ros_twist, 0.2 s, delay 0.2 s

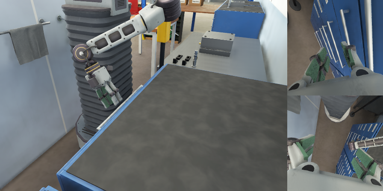R 423 76 626, 0 0 -100, 0 100 0, 112. L 497 393 102, 0 53 -85, 0 85 53, 46. Camera 1079 810 565, -77 -35 -52, -42 91 1

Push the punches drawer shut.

right_twist: {linear: {x: 0.001, y: -0.002, z: 0.000}, angular: {x: 0.00, y: 0.00, z: 0.00}}
right_gripper: {position: 0.112}
left_twist: {linear: {x: 0.000, y: -0.041, z: 0.103}, angular: {x: -0.42, y: 0.01, z: 0.04}}
left_gripper: {position: 0.098}
